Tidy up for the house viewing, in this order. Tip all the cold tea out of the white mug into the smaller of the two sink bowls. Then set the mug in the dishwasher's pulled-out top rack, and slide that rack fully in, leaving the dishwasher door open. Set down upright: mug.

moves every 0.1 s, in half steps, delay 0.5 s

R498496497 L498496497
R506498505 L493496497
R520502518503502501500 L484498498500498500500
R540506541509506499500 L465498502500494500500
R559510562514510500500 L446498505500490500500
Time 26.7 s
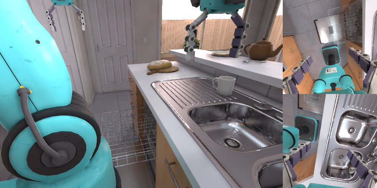C524 R546519340500600500598500521116e453449286 L414497429500600500598500521116e392474335

R574512578521512498500 L424496508500486500500
R583516586523514499500 L410496510500484500500
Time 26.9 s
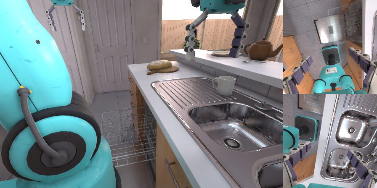C524 R546519340500600500598500521116e453449286 L414497429500600500598500521116e392474335

R585518590525516498500 L402498509500482500500
R586520591525516498500 L397498505500482500500
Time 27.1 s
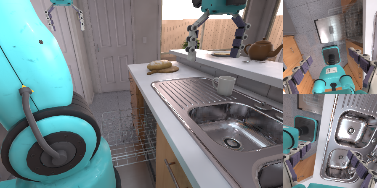C524 R548520342500600501598500520116e455449287 L413497429500600500598500522116e392474335

R587520593527516496500 L396498500500482500500
R587522593528516498500 L397496498500482500500
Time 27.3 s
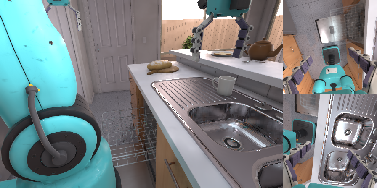C524 R554521348500600505599499517116e460448289 L408497430500600500597500525116e390473335

R586524591528516498500 L398496496501482502500
R586526591525516498500 L399496494501480502500
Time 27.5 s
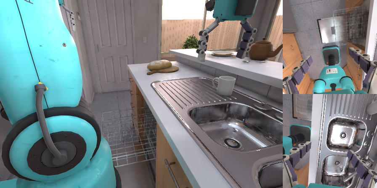C524 R562523356500599512599498512116e467448294 L400497431500600500595500530116e387473335

R586528591525516498500 L402498491501482502500
R585530592527516496500 L410498489500484500500
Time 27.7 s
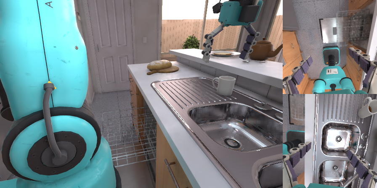C524 R569525365502598519600497507116e475449298 L390498432500600500594500535116e384473335

R582534592527516496500 L430498490500488500500
R579538591527516496500 L452496489500492500500
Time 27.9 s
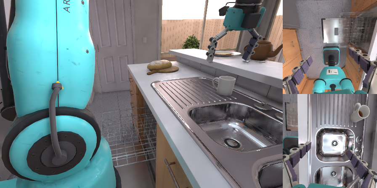C524 R577528374503596527600497502116e482450302 L381497432501600500591500541116e380472334

R578544590528516498500 L473496492
R576548591528518498500 L487496495
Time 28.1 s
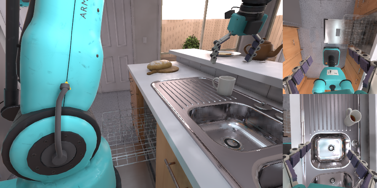C524 R585531382504594534600496497116e489452306 L372497432500600500589500546116e377471334

R568556586525518498500 L495496496500498500500
R559562580525516498500
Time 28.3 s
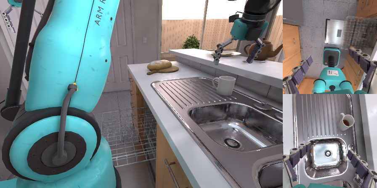C524 R593534391507591541600496491116e496456311 L364498431500600500586500550116e373471333

R545562566521512498500
R528556549515508497500 L498498497
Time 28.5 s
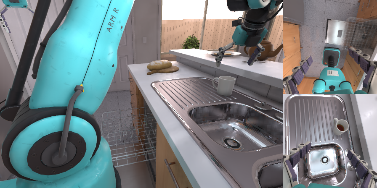C524 R600538399509588547599497486116e503459315 L361497430501600500585500552116e372470332

R514538527
hold
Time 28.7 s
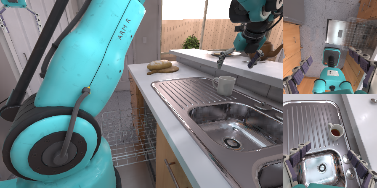C524 R607543408512584553598498481116e509464319 L360497430500600500585500553116e371470332

R500502500502502499500
R499496498
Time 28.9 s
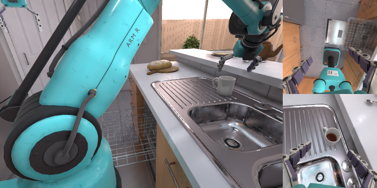C524 R613549415515580559597500476116e514469323 L360497430501600500585500553116e371470332

hold
hold
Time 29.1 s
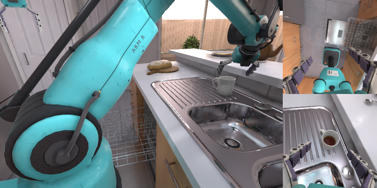C524 R615555420516577561597500474116e518474325 L360497430500600500585500553116e371470332

hold
hold
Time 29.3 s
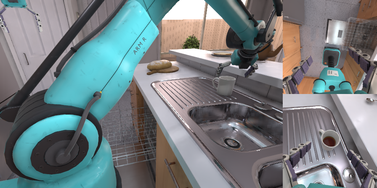C524 R615556420517577562596500474116e519475326 L360497430501600500585500553116e371470332

R498492494 L497496495
R498490494 L497494495
hold
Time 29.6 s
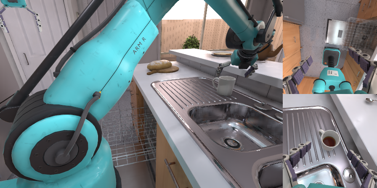C524 R615556421517577562596500473116e519475326 L360497430501600500585500553116e371470332

hold
hold
R501512509
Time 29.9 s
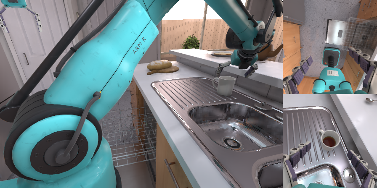C524 R615556421517577562596500473116e519475327 L360497430500600500585500553116e371470332

R506528523
R511550541 L499498496
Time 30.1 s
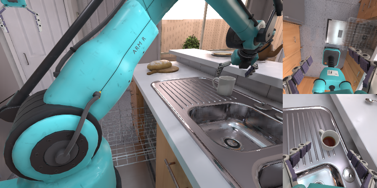C524 R615555420517577562596500473116e519475326 L360497430500600500585500553116e371470332

R515562550500500500488
R513562551
R510554544
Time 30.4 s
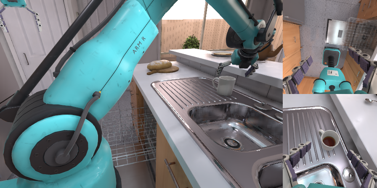C524 R615555420517577562596500473116e519475326 L360497430500600500585500553116e371471333

R508540533
R507528524
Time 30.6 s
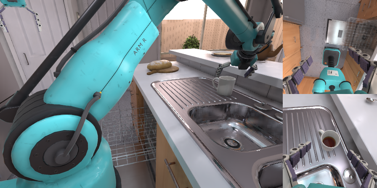C524 R616558422517577562596500473116e520476328 L359497430501600500585500553116e371471333

R503516515
hold
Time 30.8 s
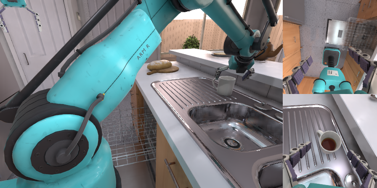C524 R617564427517577562596500473116e523481331 L360497430501600500585500553116e371470332

hold
R498494497500500500460
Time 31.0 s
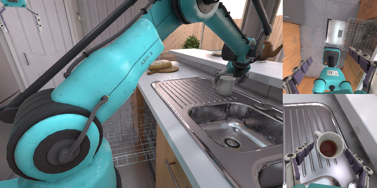C524 R619569431517577562596500473104e525486334 L360497430500600500585500553116e371470332

R498494497500500500460
R498494497500500500460
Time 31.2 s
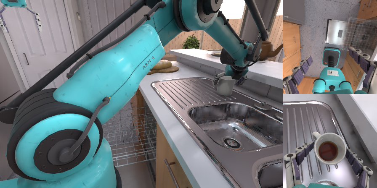C524 R620573434517577562596500473104e527490336 L360497430501600500585500553116e371470332

R499496498500500500460
R501496497500500500460
